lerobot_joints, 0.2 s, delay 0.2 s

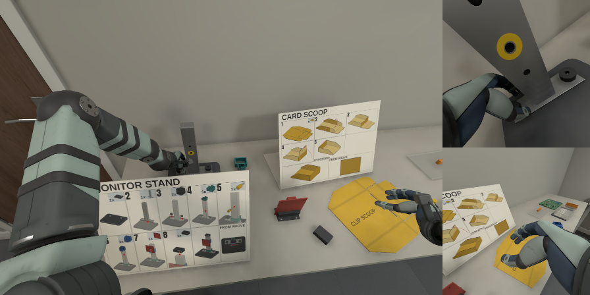R joints 119 72 57 124 37 30 2, 538 -253 230, 41 58 -71, 80 -60 -2, 34, tips 13 16 105, 20 62 105, 5 62 105, -8 34 55. L joints 118 40 5 99 6 22 -2, 539 379 45, 14 -22 -97, -83 -56 1, 33, tips 12 -17 104, 20 -63 106, 5 -63 105, -8 -34 55. Torso joints 737. Base. Head 23 46. Camera 130 32 692, 64 28 -72, 40 -92 0
{"right_j1.pos": 119.4, "right_j2.pos": 72.0, "right_j3.pos": 57.4, "right_j4.pos": 124.0, "right_j5.pos": 37.5, "right_j6.pos": 30.3, "right_j7.pos": 2.0, "right_grip.pos": 42, "right_thumb_x.pos": 12.7, "right_thumb_y.pos": 15.6, "right_thumb_z.pos": 104.9, "right_index_x.pos": 20.0, "right_index_y.pos": 62.3, "right_index_z.pos": 105.3, "right_middle_x.pos": 5.2, "right_middle_y.pos": 62.3, "right_middle_z.pos": 105.3, "right_ring_x.pos": -8.1, "right_ring_y.pos": 33.7, "right_ring_z.pos": 55.3, "left_j1.pos": 118.4, "left_j2.pos": 39.7, "left_j3.pos": 5.2, "left_j4.pos": 99.0, "left_j5.pos": 6.3, "left_j6.pos": 22.4, "left_j7.pos": -1.9, "left_grip.pos": 41, "left_thumb_x.pos": 12.0, "left_thumb_y.pos": -16.7, "left_thumb_z.pos": 104.4, "left_index_x.pos": 19.9, "left_index_y.pos": -62.6, "left_index_z.pos": 105.5, "left_middle_x.pos": 5.5, "left_middle_y.pos": -62.9, "left_middle_z.pos": 105.2, "left_ring_x.pos": -8.1, "left_ring_y.pos": -33.7, "left_ring_z.pos": 55.1, "t1.pos": 737.0, "forward.pos": 0.0, "left.pos": 0.0, "turn_left.pos": 0.0, "pan.pos": 23.4, "tilt.pos": 45.7}

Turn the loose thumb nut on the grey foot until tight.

{"right_j1.pos": 119.4, "right_j2.pos": 72.1, "right_j3.pos": 57.4, "right_j4.pos": 124.0, "right_j5.pos": 37.4, "right_j6.pos": 30.3, "right_j7.pos": 1.9, "right_grip.pos": 42, "right_thumb_x.pos": 12.6, "right_thumb_y.pos": 15.2, "right_thumb_z.pos": 104.9, "right_index_x.pos": 20.0, "right_index_y.pos": 62.2, "right_index_z.pos": 105.2, "right_middle_x.pos": 5.2, "right_middle_y.pos": 62.6, "right_middle_z.pos": 105.3, "right_ring_x.pos": -8.1, "right_ring_y.pos": 33.8, "right_ring_z.pos": 54.8, "left_j1.pos": 122.2, "left_j2.pos": 44.7, "left_j3.pos": -0.7, "left_j4.pos": 101.9, "left_j5.pos": 1.5, "left_j6.pos": 22.6, "left_j7.pos": -7.9, "left_grip.pos": 40, "left_thumb_x.pos": 12.2, "left_thumb_y.pos": -17.0, "left_thumb_z.pos": 104.3, "left_index_x.pos": 19.8, "left_index_y.pos": -61.6, "left_index_z.pos": 105.3, "left_middle_x.pos": 5.6, "left_middle_y.pos": -61.9, "left_middle_z.pos": 104.8, "left_ring_x.pos": -8.1, "left_ring_y.pos": -33.9, "left_ring_z.pos": 54.5, "t1.pos": 737.0, "forward.pos": 0.0, "left.pos": -0.3, "turn_left.pos": 0.0, "pan.pos": 23.4, "tilt.pos": 45.7}
